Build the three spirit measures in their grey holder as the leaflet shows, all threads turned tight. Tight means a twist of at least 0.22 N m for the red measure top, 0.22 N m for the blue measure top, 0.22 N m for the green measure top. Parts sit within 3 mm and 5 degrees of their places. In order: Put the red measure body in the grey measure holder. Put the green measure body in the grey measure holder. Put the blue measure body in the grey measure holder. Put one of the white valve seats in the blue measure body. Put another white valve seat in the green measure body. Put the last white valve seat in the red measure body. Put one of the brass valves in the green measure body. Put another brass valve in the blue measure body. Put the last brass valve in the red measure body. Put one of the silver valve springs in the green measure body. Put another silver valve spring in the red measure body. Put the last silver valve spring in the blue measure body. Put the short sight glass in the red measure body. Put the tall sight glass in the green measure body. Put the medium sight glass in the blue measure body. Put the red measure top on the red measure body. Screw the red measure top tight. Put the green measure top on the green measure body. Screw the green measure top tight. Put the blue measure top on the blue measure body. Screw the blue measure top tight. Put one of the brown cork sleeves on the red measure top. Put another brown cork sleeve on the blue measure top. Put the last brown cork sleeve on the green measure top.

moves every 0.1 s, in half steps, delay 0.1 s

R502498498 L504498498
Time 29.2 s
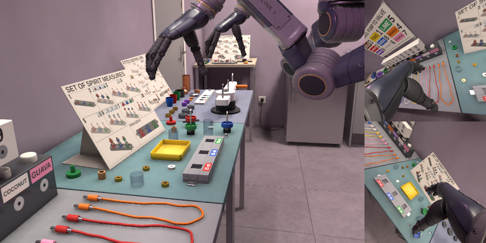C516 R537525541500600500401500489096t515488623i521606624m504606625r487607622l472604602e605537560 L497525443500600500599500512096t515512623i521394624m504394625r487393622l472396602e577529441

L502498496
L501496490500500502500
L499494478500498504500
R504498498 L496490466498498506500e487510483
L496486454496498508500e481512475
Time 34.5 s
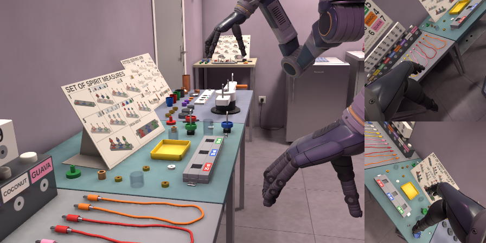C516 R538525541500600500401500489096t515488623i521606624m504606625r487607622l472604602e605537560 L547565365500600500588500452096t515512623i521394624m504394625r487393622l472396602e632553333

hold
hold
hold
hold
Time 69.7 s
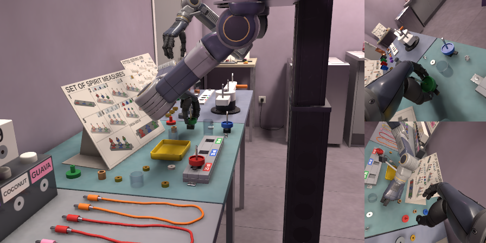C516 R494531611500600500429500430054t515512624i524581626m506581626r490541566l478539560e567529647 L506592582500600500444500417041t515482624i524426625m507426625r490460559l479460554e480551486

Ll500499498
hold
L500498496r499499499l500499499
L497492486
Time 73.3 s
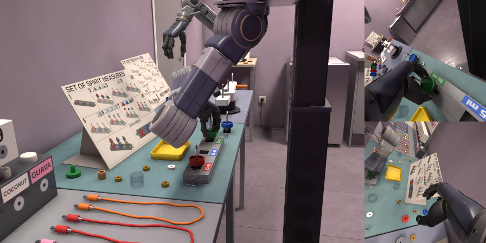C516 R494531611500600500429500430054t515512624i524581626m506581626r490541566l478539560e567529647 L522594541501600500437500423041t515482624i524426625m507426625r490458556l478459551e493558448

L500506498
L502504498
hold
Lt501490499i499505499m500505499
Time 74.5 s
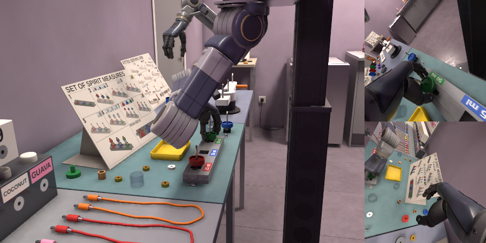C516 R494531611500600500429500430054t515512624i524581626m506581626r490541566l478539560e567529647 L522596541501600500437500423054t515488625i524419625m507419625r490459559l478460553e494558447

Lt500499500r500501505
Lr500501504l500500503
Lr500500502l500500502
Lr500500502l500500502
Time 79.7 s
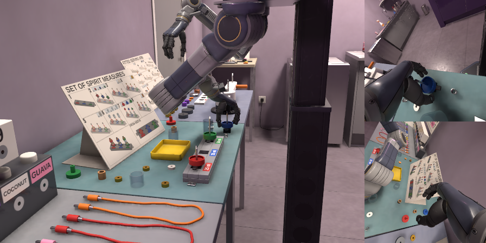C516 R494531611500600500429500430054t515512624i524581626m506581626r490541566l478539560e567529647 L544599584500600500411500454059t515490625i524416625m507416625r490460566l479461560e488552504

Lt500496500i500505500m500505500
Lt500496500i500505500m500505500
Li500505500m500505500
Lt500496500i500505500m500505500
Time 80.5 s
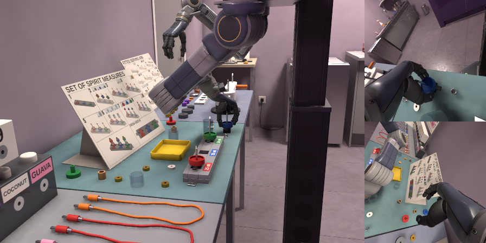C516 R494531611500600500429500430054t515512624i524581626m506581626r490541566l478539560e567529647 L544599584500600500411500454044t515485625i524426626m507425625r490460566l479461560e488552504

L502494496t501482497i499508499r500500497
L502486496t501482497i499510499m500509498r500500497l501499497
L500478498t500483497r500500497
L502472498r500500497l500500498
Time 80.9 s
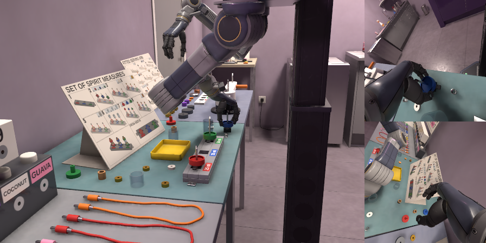C516 R494531611500600500429500430054t515512624i524581626m506581626r490541566l478539560e567529647 L544598583500600500411500454041t515482624i524426625m506426625r490460563l479461556e488551504

L502472498i499509498r500500497l500500498e490486507
L502476498e490486507
L502486498r500499497l500499498
hold
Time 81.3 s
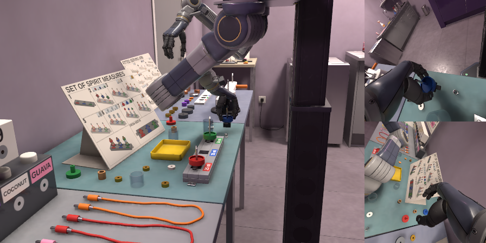C516 R494531611500600500429500430054t515512624i524581626m506581626r490541566l478539560e567529647 L544592583500600500411500454041t515482624i524426625m506426625r491460559l479461554e486549505

hold
L499494482r499499499l500499499
L496488462
L495486440502502500500
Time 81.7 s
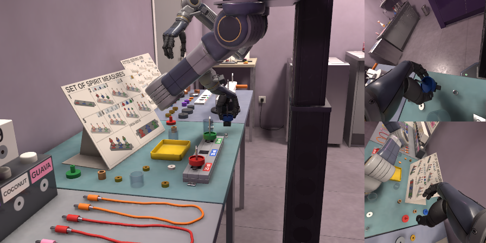C516 R494531611500600500429500430054t515512624i524581626m506581626r490541566l478539560e567529647 L544591582500600500411500454041t515482624i524426625m506426625r490459557l479460552e485549504

L494486422r500499499l500499499
L493486410500504500500e486512427
L493486400e488510419
L491484396498504500500e493510410
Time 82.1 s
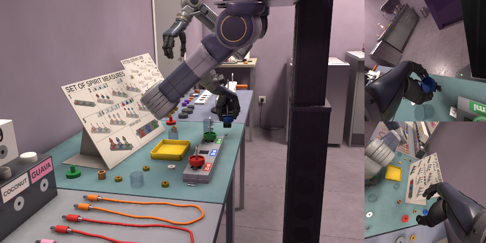C516 R494531611500600500429500430054t515512624i524581626m506581626r490541566l478539560e567529647 L542588567500600501411501455041t514482624i524426625m506426625r490458556l478458551e483553490

L489484396498504500500e499508406
L485486397498504500500e503500400
L477490397498504500500
L463496404
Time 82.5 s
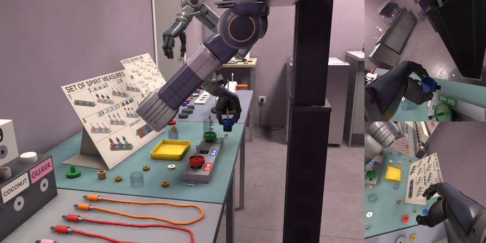C516 R494531611500600500429500430054t515512624i524581626m506581626r490541566l478539560e567529647 L538585541500600501409501458041t514482624i524426625m506426625r490458556l478458551e483554462

L449502410498502500500
L438504419
L432504425498502500500
L437506435
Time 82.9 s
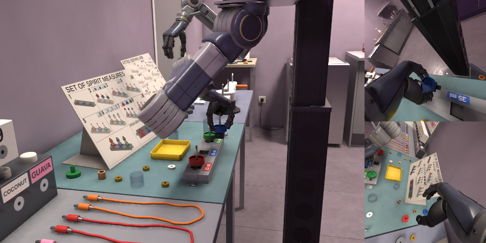C516 R494531611500600500429500430054t515512624i524581626m506581626r490541566l478539560e567529647 L526585523500600502409501458041t514482624i524426625m506426625r490458556l478458551e489548438

L447512447
L464516466
L479520481
L492518490
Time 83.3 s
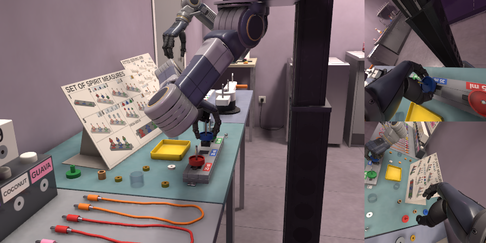C516 R494531611500600500429500430054t515512624i524581626m506581626r490541566l478539560e567529647 L517587514500600501409501459041t514482624i524426625m506426625r490458556l478458551e493544430

L498512496
L500508498
L502506498
hold
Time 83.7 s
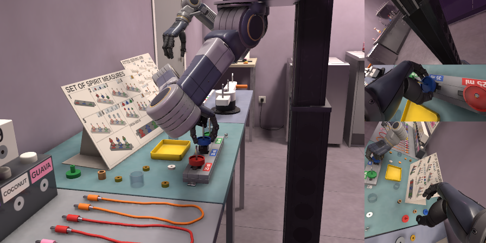C516 R494531611500600500429500430054t515512624i524581626m506581626r490541566l478539560e567529647 L515590513500600501409501459041t514482624i524426625m506426625r490458556l478458551e494544429

hold
hold
L502500500
L502502500
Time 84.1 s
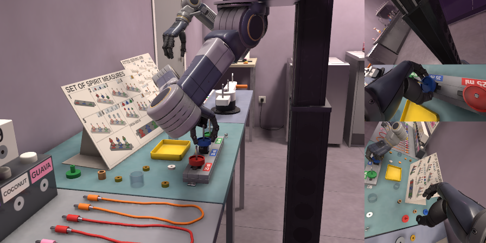C516 R494531611500600500429500430054t515512624i524581626m506581626r490541566l478539560e567529647 L515591513500600501409501459041t514482624i524426625m506426625r490458556l478458551e495545429

L502504500500502500500
L500504500
L500504498
L502504498
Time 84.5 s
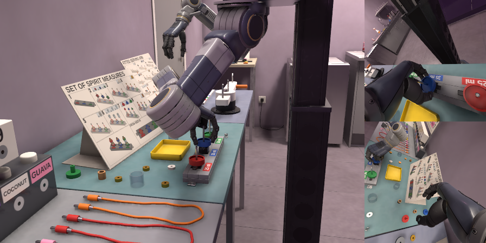C516 R494531611500600500429500430054t515512624i524581626m506581626r490541566l478539560e567529647 L515592513500600501408501460041t514482624i524426625m506426625r490458556l478458551e494545430

L502504498
L502504500
L502506500
L502508498
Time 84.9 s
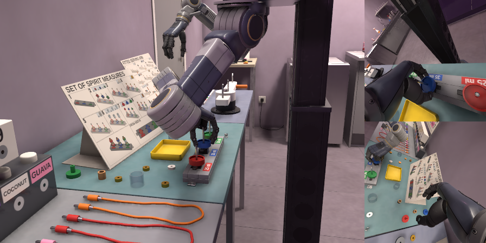C516 R494531611500600500429500430054t515512624i524581626m506581626r490541566l478539560e567529647 L515593513500600501408500460041t514482624i524426625m506426625r490458556l478458551e495545429

L502510498
L502510498
L502506498
hold
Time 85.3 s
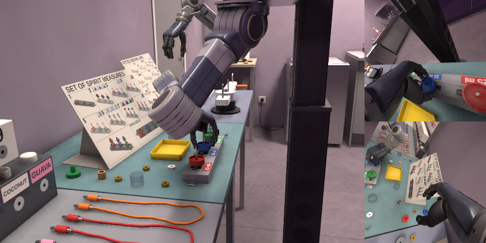C516 R494531611500600500429500430054t515512624i524581626m506581626r490541566l478539560e567529647 L515595513500600501408501460041t514482624i524426625m506426625r490458556l478458551e495546429

L502502500
Lt500491499i499505499m500504499
Lt499500500i500500501m500501500
L500500498t500501500i500498500m500498500
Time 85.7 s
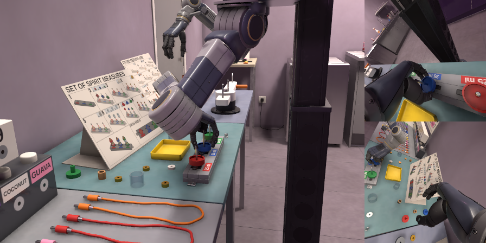C516 R494531611500600500429500430054t515512624i524581626m506581626r490541566l478539560e567529647 L515595513500600501408501460041t515482624i524426625m506426625r490458556l478458551e495546430

Lt500502500i500497500m500497500
Lt500503500i500496500m500496500
Lt500505500i500494500m500494500r500501502l500501501
Lt500504500i500496500m500496500r500503503l500500503
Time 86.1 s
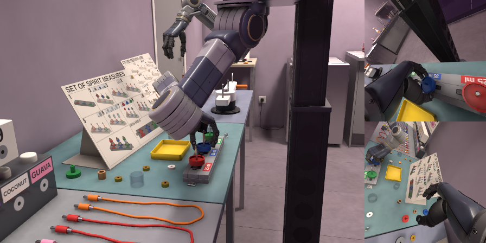C516 R494531611500600500429500430054t515512624i524581626m506581626r490541566l478539560e567529647 L515595513500600501408501460047t514485625i524423626m506423625r490458556l478458551e495546429

Lt501502500r500501506l500501503
Ll501502506
Lr500500503
Lr500500502l500500503
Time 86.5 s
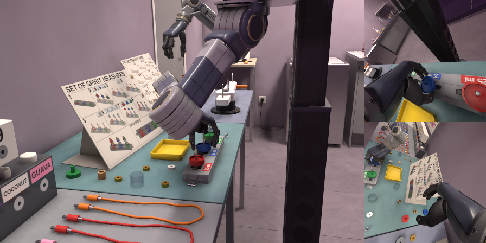C516 R494531611500600500429500430054t515512624i524581626m506581626r490541566l478539560e567529647 L515595513500600501408501460054t515488625i524419626m506419625r490460562l478460556e495546429

Lt500499500r500500502l500500502
Lr500500502
Lr500500502
Lr500500502
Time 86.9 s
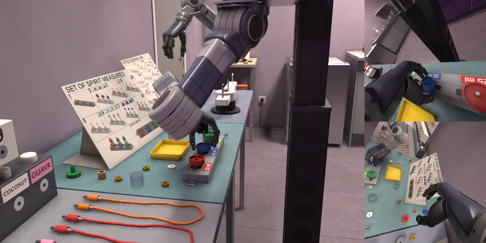C516 R494531611500600500429500430054t515512624i524581626m506581626r490541566l478539560e567529647 L515595513500600501408501460054t515488625i524419626m506419625r490460564l478460559e495546429

L502494498l501500501
L502482498
L502466500
L502452500
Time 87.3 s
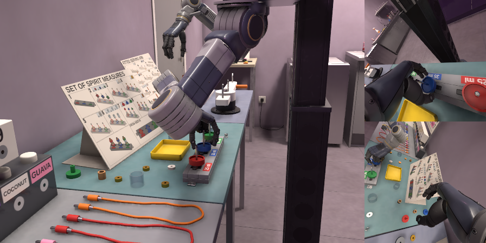C516 R494531611500600500429500430054t515512624i524581626m506581626r490541566l478539560e567529647 L515594513500600501408500460053t515488625i524419626m506419625r490460566l479461560e495545429

L502446498e480482503
L502444498
L502452498
L502466498
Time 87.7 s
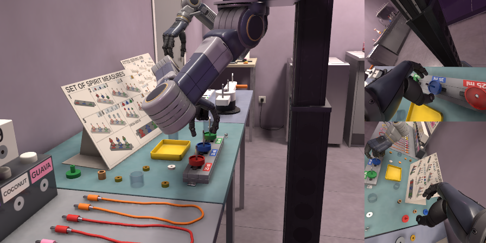C516 R494531611500600500429500430054t515512624i524581626m506581626r490541566l478539560e567529647 L515581513500600501408500460053t515488625i524419626m506419625r490460566l479460560e491542430

L502482500
L502494500
hold
hold
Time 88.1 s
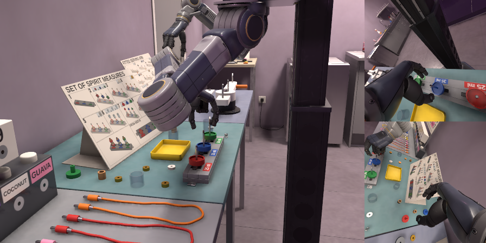C516 R494531611500600500429500430054t515512624i524581626m506581626r490541566l478539560e567529647 L515577513500600501408500460053t515488625i524419626m506419625r490460566l479460560e490541431

L502500498t500501500i500498500
Lt500506501i498492501m500511495
Lt500514501i495484501m499529479
Lt500521499i494481499m500535460
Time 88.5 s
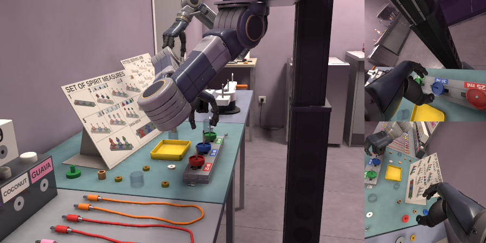C516 R494531611500600500429500430054t515512624i524581626m506581626r490541566l478539560e567529647 L515577513500600501408500460056t515491625i523414626m506425623r490460566l479460560e490541431

Lt500519498i494484497m501525457
Li496491497m501510474
Lm501503490
Lm500500495
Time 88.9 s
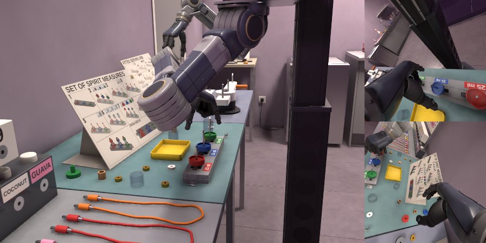C516 R494531611500600500429500430054t515512624i524581626m506581626r490541566l478539560e567529647 L515577513500600501408501460070t515511623i516395624m506456579r490460566l479460560e490541431

hold
hold
hold
hold
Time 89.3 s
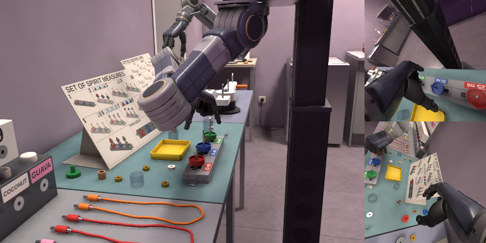C516 R494531611500600500429500430054t515512624i524581626m506581626r490541566l478539560e567529647 L515577513500600501408501460071t515512623i516396624m506456575r490460566l479460560e490541431

hold
hold
hold
hold
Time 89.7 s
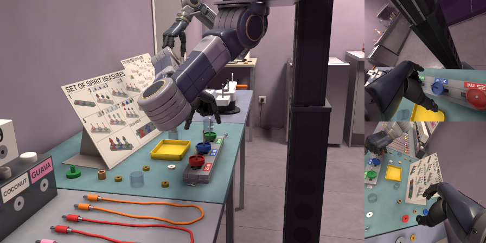C516 R494531611500600500429500430054t515512624i524581626m506581626r490541566l478539560e567529647 L515577513500600501408501460071t515512623i516396624m506456575r490460566l479460560e490541431

hold
hold
hold
hold
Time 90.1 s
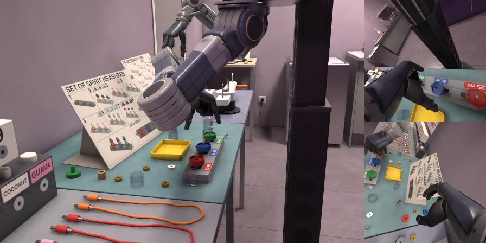C516 R494531611500600500429500430054t515512624i524581626m506581626r490541566l478539560e567529647 L515577513500600501408501460071t515512623i516396624m506456575r490460566l479460560e490541431

hold
hold
hold
hold
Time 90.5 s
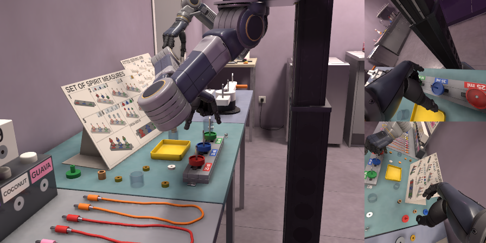C516 R494531611500600500429500430054t515512624i524581626m506581626r490541566l478539560e567529647 L515577513500600501408500460071t515512623i516396624m506456575r490460566l479460560e490541431

hold
hold
hold
hold
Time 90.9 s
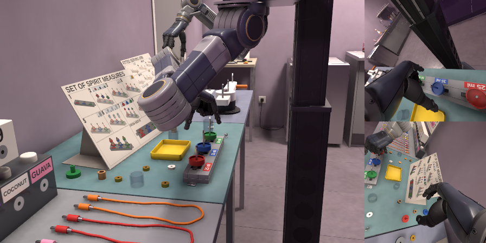C516 R494531611500600500429500430054t515512624i524581626m506581626r490541566l478539560e567529647 L515577513500600501408501460071t515512623i516396624m506456575r490460566l479460560e490541431

hold
hold
hold
L500498498500498500500t500497501i499501500
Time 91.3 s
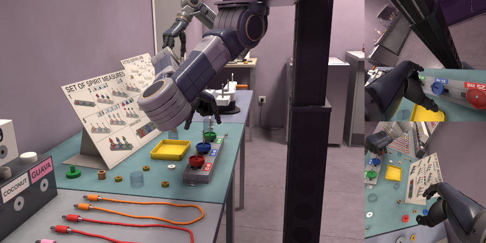C516 R494531611500600500429500430054t515512624i524581626m506581626r490541566l478539560e567529647 L515577513500600501408500460071t515512623i516396624m506456575r490460566l479460560e490541431

L486496491500490500500t500487501i499509501
L467496484498480500500t500484501i499512501
L453498478498470500500t500488500i500509500
L445500477500466500500t500492496
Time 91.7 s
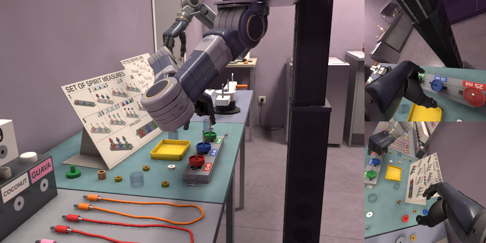C516 R494531611500600500429500430054t515512624i524581626m506581626r490541566l478539560e567529647 L511577511500600500412500453055t515501625i515405627m506456575r490460566l479460560e492540428

L443500475500466500500t500490490i500506491
L441502475498466500500t500489483i500510485
L441502475498464500500t501492486i501511483e529492476
L441502475498464500500t501490491i502509489e527492479
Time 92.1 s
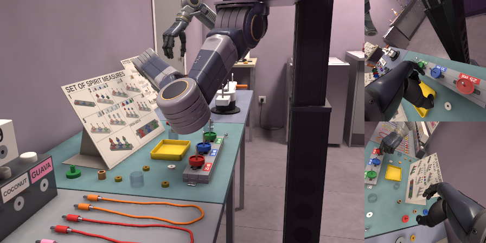C516 R494531611500600500429500430054t515512624i524581626m506581626r490541566l478539560e567529647 L498577506501600500427500431036t516488616i515417619m506456575r490460566l479460560e501540420

L439504473498466500500t500496498i500503499e523496485
L435504473500466500500t500498499i500501501m500500499r500500499l500500499e519498487
L430504472500464500500t500499499i500504499r500500501l500501500
L428506470498464498500t501497499i501501497r500500501
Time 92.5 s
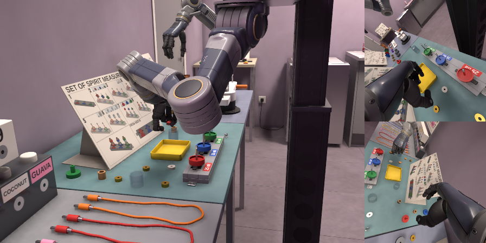C516 R494531611500600500429500430054t515512624i524581626m506581626r490541566l478539560e567529647 L484578501502600499449500414026t516481607i516424610m506456574r490460566l479460560e506539416

L424506468498464498500i500501498r500500501
L420506468500466500500t500501500i500502499
L414506466500466500500t500499500i501506499m500500499r500500498l500499499e490492501
L410508465498464498500i501503500m500500501r500500499l500499500e480488503
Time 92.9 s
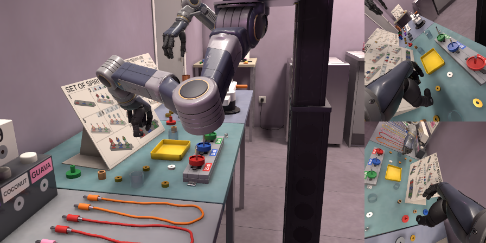C516 R494531611500600500429500430054t515512624i524581626m506581626r490541566l478539560e567529647 L467579494504600499474500403022t517478606i516426607m506456574r490460567l479461560e508539416

L406512465498466498500i500502500m500501500e474492509
L406514467500466498500t500494499i500505499m500500498r500499498l500500498e473496513
L406518473500466500500t500499500i500499500m500500501r500500501l500501500e471496516
L409524477500466500500m500500501e467498520
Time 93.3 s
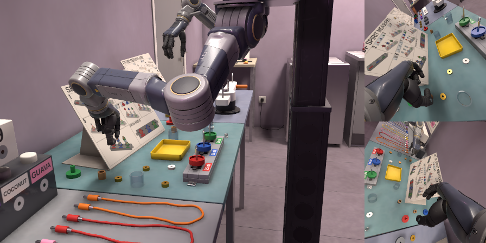C516 R494531611500600500429500430054t515512624i524581626m506581626r490541566l478539560e567529647 L443583485507600500505500400016t517476606i517432607m506456573r490459565l479461559e501537418

L413526484500464500500l500500501e467500524
L420526494500464500500e465502526
L424526502500464500500e465502528
L428524508500464500500
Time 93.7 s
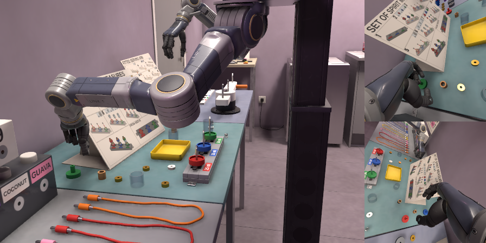C516 R494531611500600500429500430054t515512624i524581626m506581626r490541566l478539560e567529647 L423589483508600503531500405019t517477606i517429607m506457574r490460566l478461559e493537424

L432522511500466500500
L437520513500466500500
L441520515500464502500
L443520517500464502500e472498531
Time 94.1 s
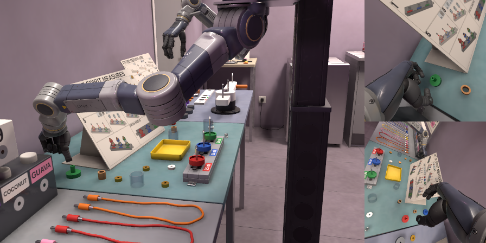C516 R494531611500600500429500430054t515512624i524581626m506581626r490541566l478539560e567529647 L410593485509600505553499415019t517477606i517429607m506457574r490460566l478461559e488537429

L443518517500464500500e470492534
L443520517500464500500e470494538
L447522517502466502500e472498539
L453524516500468502500
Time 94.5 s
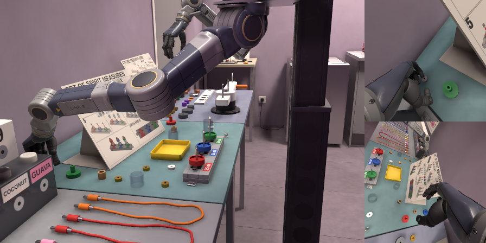C516 R494531611500600500429500430054t515512624i524581626m506581626r490541566l478539560e567529647 L396598488508599507574499433019t517477606i517429607m506457574r490460566l478461559e481536437

L465526514500472502500
L478524509500480502500
L492516504500490502500
L500508500
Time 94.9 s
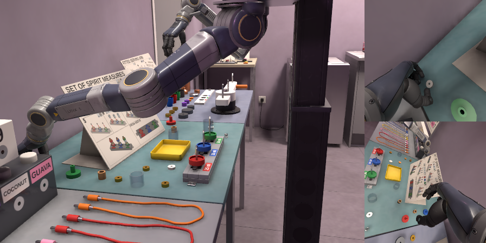C516 R494531611500600500429500430054t515512624i524581626m506581626r490541566l478539560e567529647 L388604491506599509586500450019t517477606i517429607m506457574r490460566l478461559e477537444

L504504500500500500500
hold
hold
hold
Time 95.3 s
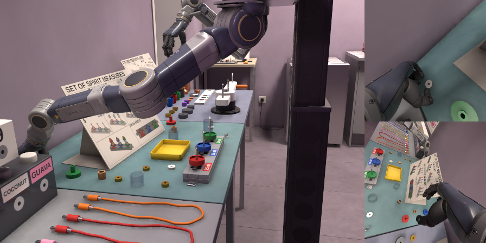C516 R494531611500600500429500430054t515512624i524581626m506581626r490541566l478539560e567529647 L387605491506599509587500451019t517477606i517429607m506457574r490460566l478461559e477537445

L502500500
L504504502
L506508502500500502500
L504508502
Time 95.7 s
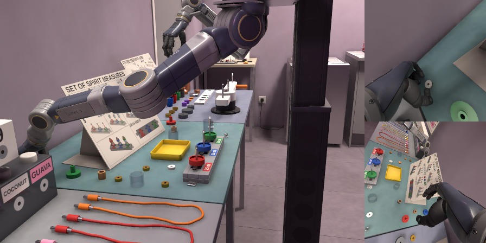C516 R494531611500600500429500430054t515512624i524581626m506581626r490541566l478539560e567529647 L388606492505599509587500451019t517477606i517429607m506457574r490460566l478461559e478538445

L504508500
L504508500
L502508498
L502506500
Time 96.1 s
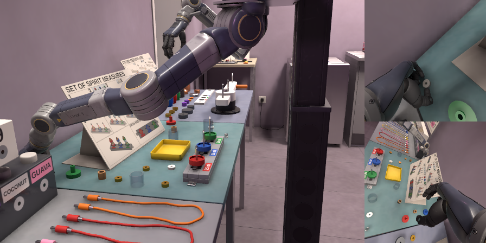C516 R494531611500600500429500430054t515512624i524581626m506581626r490541566l478539560e567529647 L388608492505599509587500451019t517477606i517429607m506457574r490460566l478461559e478539446

L502506500
hold
L502502500
L502502500
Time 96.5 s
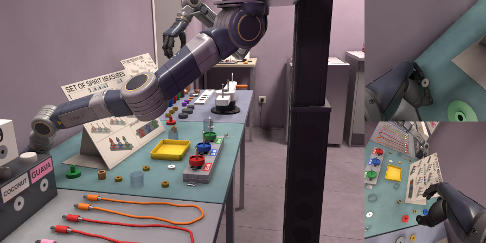C516 R494531611500600500429500430054t515512624i524581626m506581626r490541566l478539560e567529647 L388610492505599509587500451019t517477606i517429607m506457574r490460566l478461559e478539446

L502502498
L502502498
L504502500
L504502500
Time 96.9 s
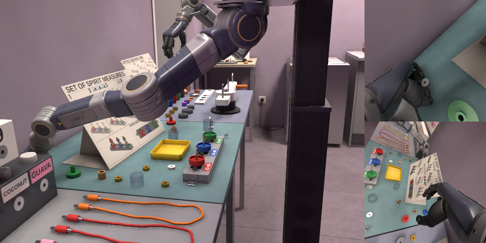C516 R494531611500600500429500430054t515512624i524581626m506581626r490541566l478539560e567529647 L388610492505599509587500451019t517477606i517429607m506457574r490460566l478461559e478540447

L502504500
L502504500
L502498500t500501501
hold
